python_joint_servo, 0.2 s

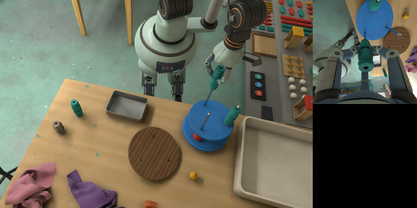R joints -16 -2 116 -2 59 81, 351 95 332, 0 -1 -100, 44 -90 0, 26, tips 0 -20 146, 18 11 146, -19 11 146. Torso joints 291. Base. Camera 828 -226 962, -51 12 -85, 13 99 6
arm.servo_j([-0.275, -0.034, 2.028, -0.043, 1.035, 1.414])
arm.gripper.move(0.026)
arm.move_thumb(0.000, -0.020, 0.146)
arm.move_index(0.018, 0.011, 0.146)
arm.move_middle(-0.019, 0.011, 0.146)
torso.move(0.291)
base.move(0.000, 0.000, 0.000)

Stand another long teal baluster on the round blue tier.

arm.servo_j([-0.274, -0.028, 2.036, -0.043, 1.021, 1.415])
arm.gripper.move(0.012)
arm.move_thumb(0.000, -0.011, 0.142)
arm.move_index(0.006, 0.004, 0.140)
arm.move_middle(-0.006, 0.003, 0.140)
